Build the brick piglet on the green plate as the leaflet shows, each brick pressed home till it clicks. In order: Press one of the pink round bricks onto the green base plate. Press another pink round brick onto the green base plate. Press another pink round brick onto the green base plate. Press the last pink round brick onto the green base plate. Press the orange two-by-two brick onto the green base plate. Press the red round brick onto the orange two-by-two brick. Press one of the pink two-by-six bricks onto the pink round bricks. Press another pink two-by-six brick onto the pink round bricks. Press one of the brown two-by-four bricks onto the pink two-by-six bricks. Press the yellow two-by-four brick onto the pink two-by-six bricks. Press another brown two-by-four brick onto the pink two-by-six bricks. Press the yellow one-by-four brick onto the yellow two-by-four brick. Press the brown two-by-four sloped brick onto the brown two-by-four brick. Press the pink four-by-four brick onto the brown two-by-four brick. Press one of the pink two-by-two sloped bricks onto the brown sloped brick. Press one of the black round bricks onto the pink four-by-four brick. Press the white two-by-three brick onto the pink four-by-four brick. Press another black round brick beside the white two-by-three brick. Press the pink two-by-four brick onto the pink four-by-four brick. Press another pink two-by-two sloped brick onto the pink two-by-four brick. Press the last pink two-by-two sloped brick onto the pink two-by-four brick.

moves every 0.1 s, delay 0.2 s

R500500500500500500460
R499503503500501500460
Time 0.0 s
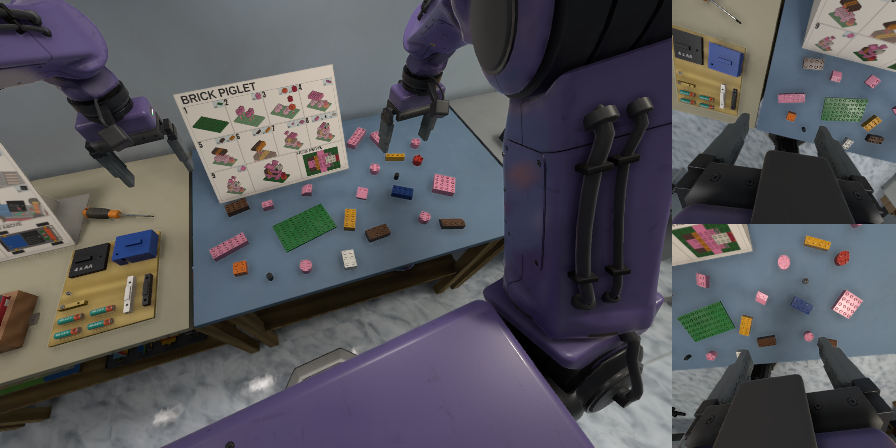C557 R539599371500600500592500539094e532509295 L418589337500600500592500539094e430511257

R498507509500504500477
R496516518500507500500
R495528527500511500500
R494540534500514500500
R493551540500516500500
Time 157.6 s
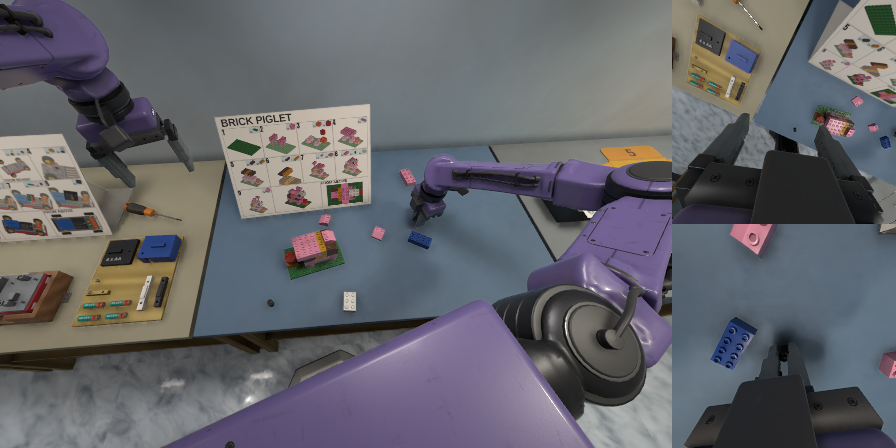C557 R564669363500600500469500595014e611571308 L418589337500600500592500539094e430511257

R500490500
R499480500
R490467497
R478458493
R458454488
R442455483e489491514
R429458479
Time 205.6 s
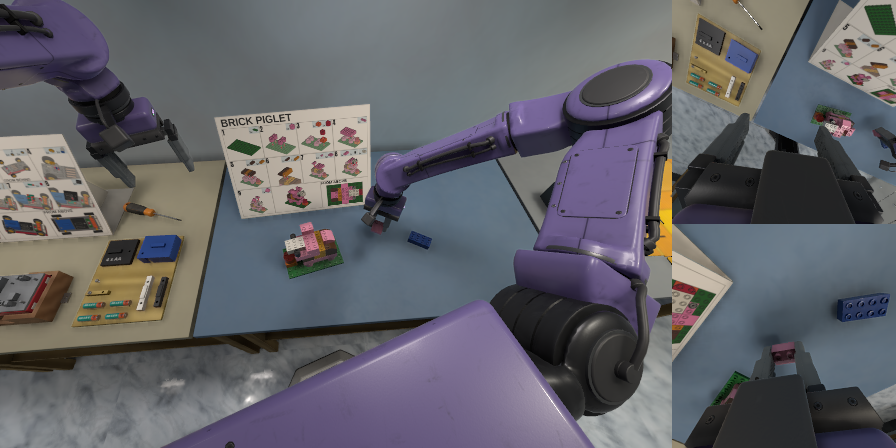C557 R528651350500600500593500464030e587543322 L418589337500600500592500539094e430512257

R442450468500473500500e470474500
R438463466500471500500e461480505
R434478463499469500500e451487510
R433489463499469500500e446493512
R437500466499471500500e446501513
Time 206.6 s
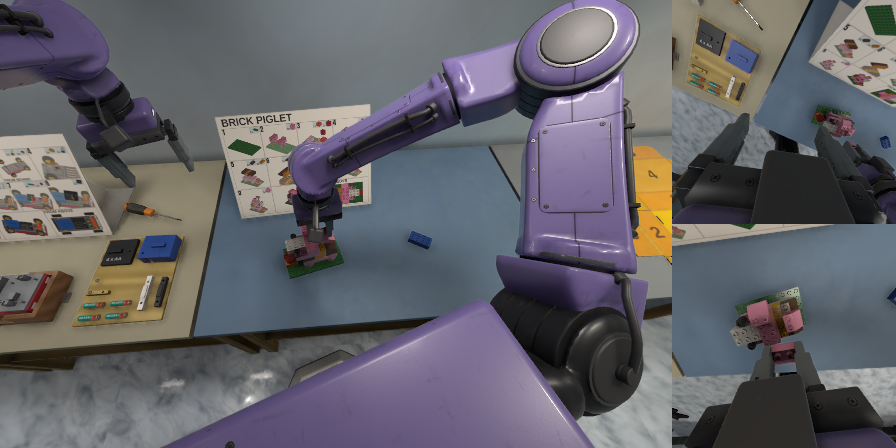C557 R489634328501600500596499526030e559535326 L418589337500600500592500539094e430511257

R497503499
hold
hold
hold
R500506500
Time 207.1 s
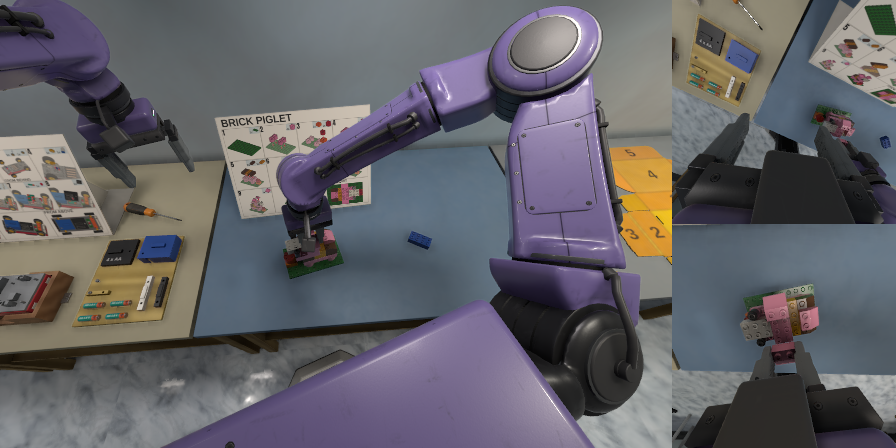C557 R486636327500600500595500530030e556536326 L418589337500600500592500539094e430512257

R501512500
R501516500500499500500
R501516501
R500514501
R500511500
R500511500
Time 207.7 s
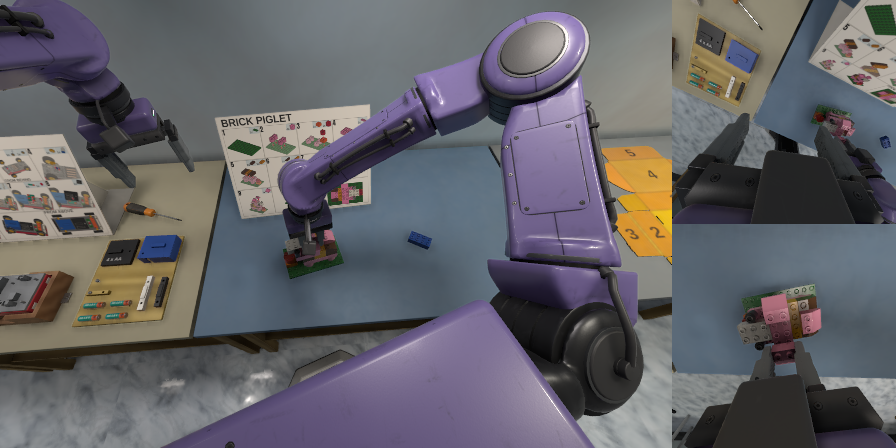C557 R486641327500600500595500531030e554538327 L418589337500600500592500539094e430512257

R500511499e498508503
R500512500
R500513500
R500514500
R501513500
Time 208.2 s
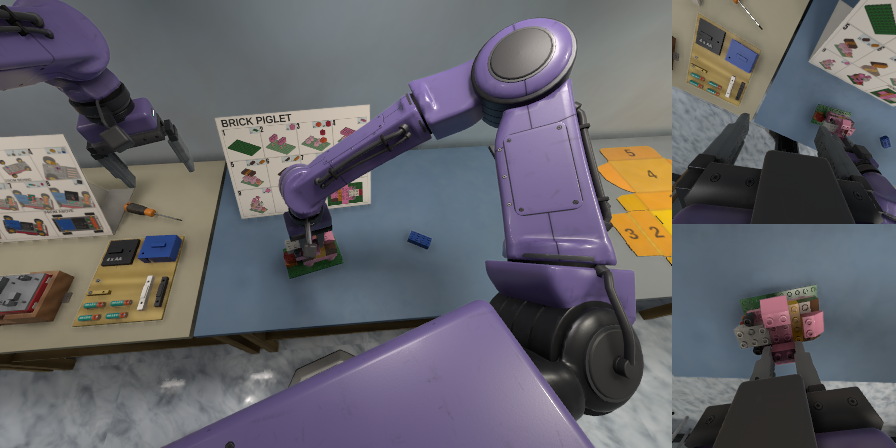C557 R485643328500600501595500531030e553539329 L418589337500600500592500539094e429512258

R501510500
R501506500
hold
hold
hold
hold
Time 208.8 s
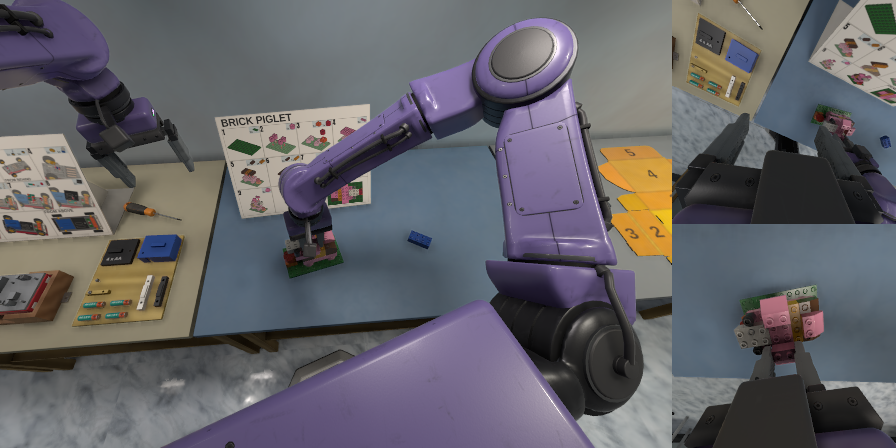C557 R485642328500600501595500531030e554539328 L418589337500600500592500539094e430512257

R500502500
R500499500
R500498499
hold
R500499499
R500501499
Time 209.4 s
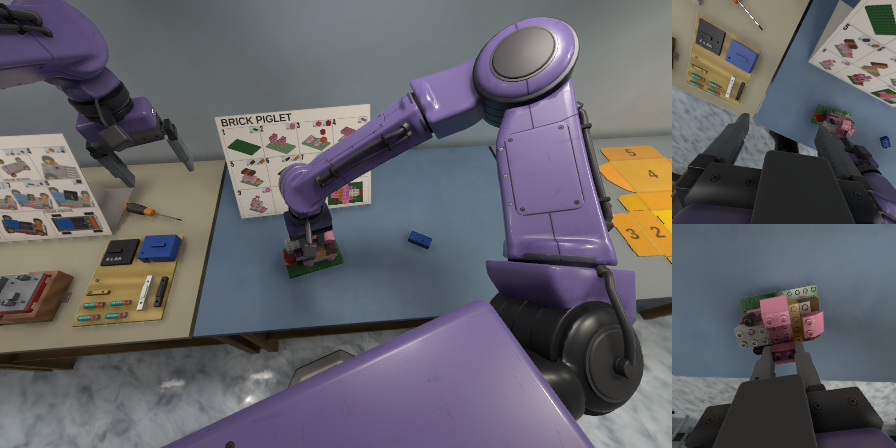C557 R486642327500600500595500531030e554538327 L418589337500600500592500539094e430511257

R500502499
hold
R500502500
R500503500
R500505500
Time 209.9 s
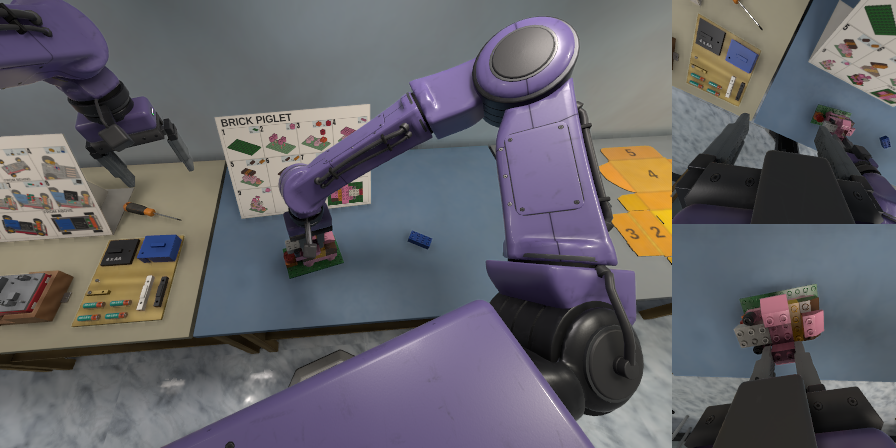C557 R486642327500600500595500531030e554539328 L418589337500600500592500539094e430511257

R500509500
R500510500
R500511500
hold
hold
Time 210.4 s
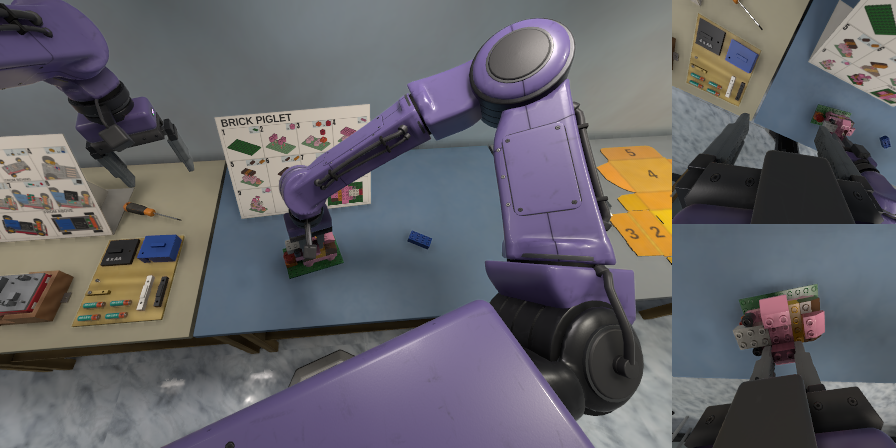C557 R485643327500600500595500531030e553539328 L418589337500600500592500539094e430512257

R501506500
R501502500e502503501
hold
hold
hold
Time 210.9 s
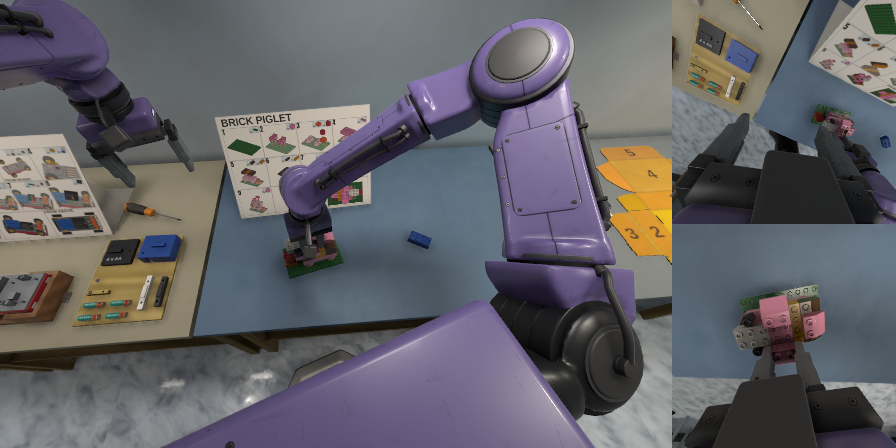C557 R485643327500600500595500531030e554539328 L418589337500600500592500539094e430512257

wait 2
R500501500
R500501500500500500540
R500501500500500500540
R500501500500500500540
R500501500500500500540
R500501500500500500540
R500501500500500500540
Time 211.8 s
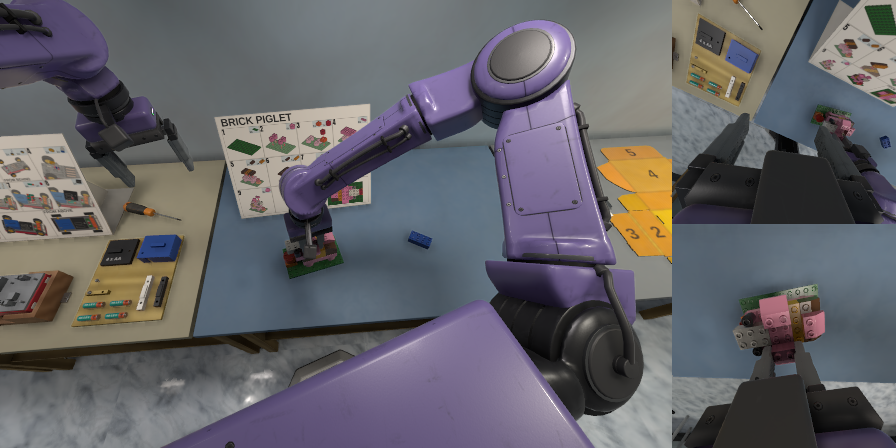C557 R485643327500600500595500531031e554539328 L418589337500600500592500539094e430511257

R500501500500500500540
R500500500500500500524
hold
hold
R500498500
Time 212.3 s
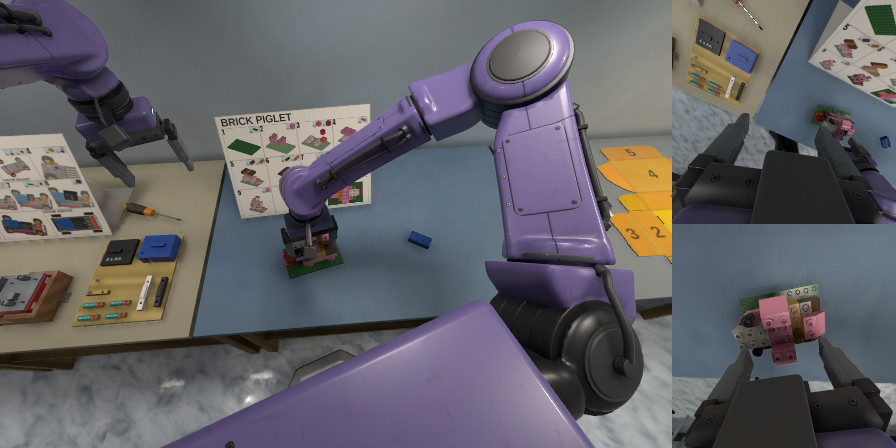C557 R486644327500600500595500531094e554540328 L418589337500600500592500539094e430511257

R501491500
R502480498
R510466491
R519456482e530474485
R528453474e539473482
R532458469e541475480
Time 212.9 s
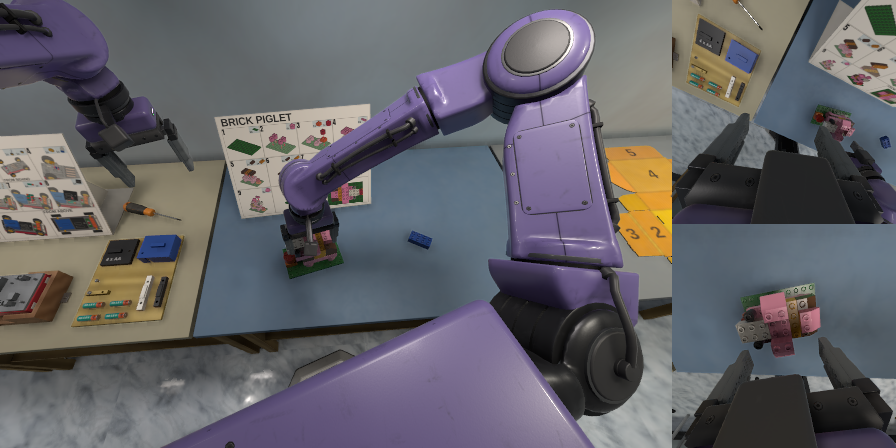C557 R488636325500600500595500531094e558535325 L418589337500600500592500539094e430511257

R530469471e536482482
R524480477
R515490485
hold
hold
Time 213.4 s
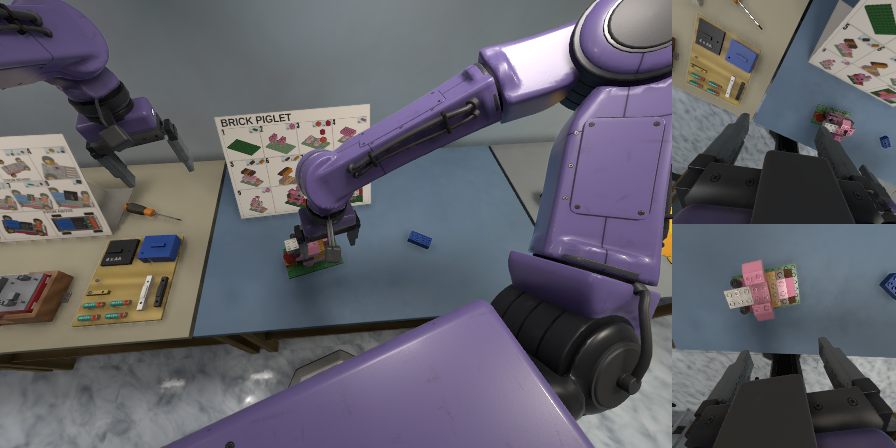C557 R497624316499600500595500531094e571528320 L418589337500600500592500539094e430512257

hold
hold
hold
hold
hold
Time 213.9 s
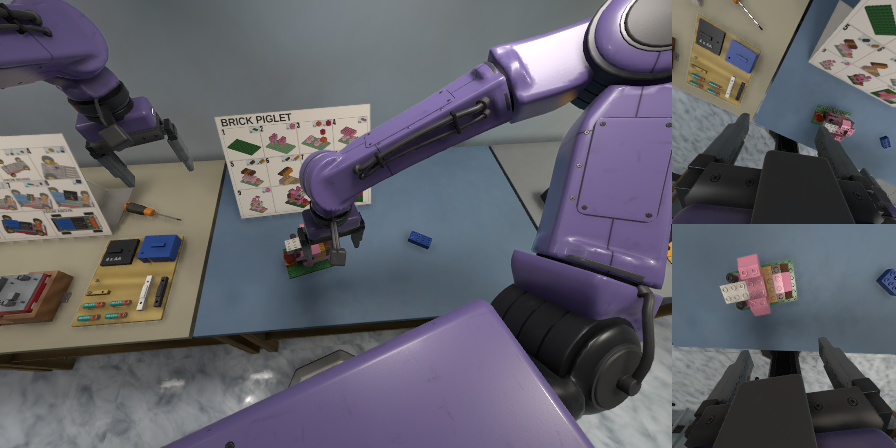C557 R498624315500600500595500531094e571527319 L418589337500600500592500539094e430511257

hold
hold
hold
hold
hold
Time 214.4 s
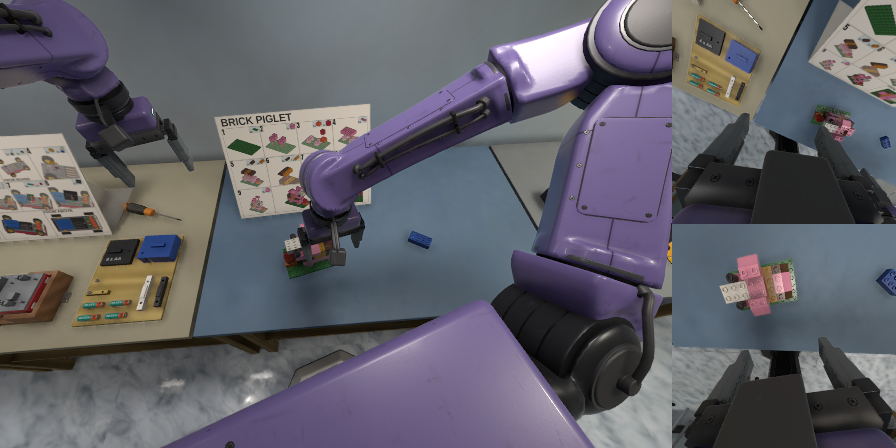C557 R498624315500600500595500531094e571527319 L418589337500600500592500539094e430511257

done
